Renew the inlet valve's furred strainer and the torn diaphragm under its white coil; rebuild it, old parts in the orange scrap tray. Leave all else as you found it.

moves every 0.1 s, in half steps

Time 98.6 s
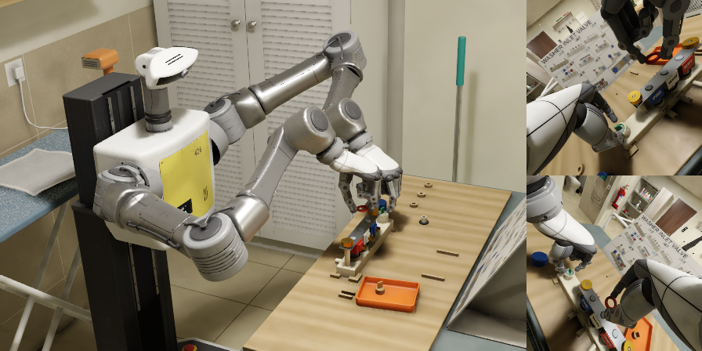C525 R543706643504600500600496496011t515530634i517568636m507547574r489545566e465689578 L558722672505600495425507565014t515471634i516428635m507453574r489455566e546658780

Lt498510499i500490500m499500506r500501505
Lt499506500i500494500
Lr500501502
Lt500501500m500500501
hold
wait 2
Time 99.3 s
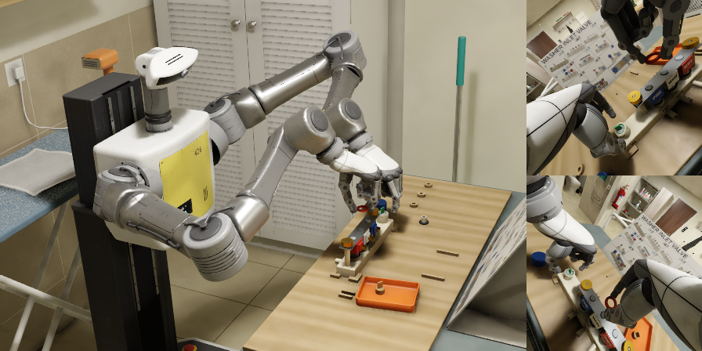C525 R543706643504600500600496496011t515530634i517568636m507547574r489545566e465689578 L558722672505600495425507565028t514480634i516418635m506453580r489457571e546658780

R497500503 L497492499
R501500506 L497482499e496488500
R504500514 L497472503499502498500e492484506
R509500520 L500466511500506500500e488482516
R516500537 L503470521500514500500
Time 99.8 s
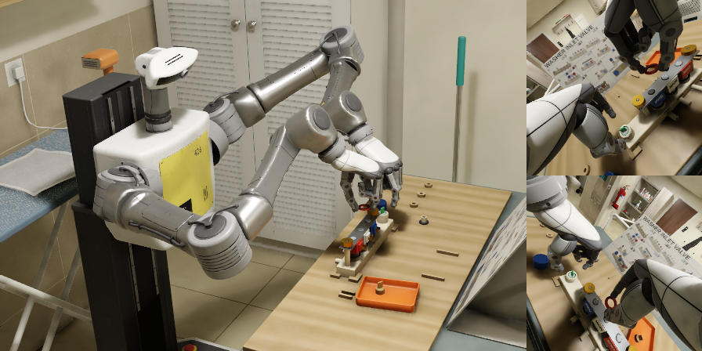C525 R545706646504600500600496496011t515530634i517568636m507547574r489545566e467689580 L558716673505600495427507568028t514480634i516418635m506453580r489457571e544655782

R526496554500498500500 L506482534500522500500
R536494572500496500500 L509496546501528502500
R544492586 L509506551501530502500
R542502586499496498500 L509510551503532501500
R537516575499496498500 L508514549503532501500
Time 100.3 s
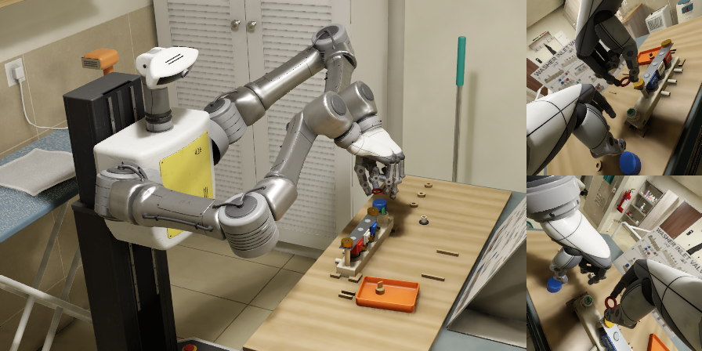C525 R555706665503600499600497499011t515530634i517568636m507547574r489545566e480687594 L561717685504600495447506584028t514480634i516418635m506453580r489457571e539657796

R526536554 L507516545503530501500
R514556533501498497500e514530518 L506516539503526501500
R505558515e503536503 L505514533501520502500e487504525
R501546502502498499500 L503510527501512502500
R497526499 L503504521
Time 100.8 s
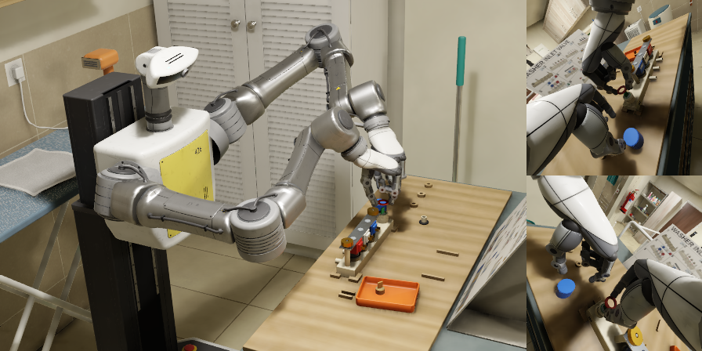C525 R559718672504600500600496501011t515530634i517568636m507547574r489545566e485693599 L563721694502600495463505593028t514480634i516418635m506453580r489457571e534658806

L499506512502502499500
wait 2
R497498499
hold
L496498500
R497500497 L487506499
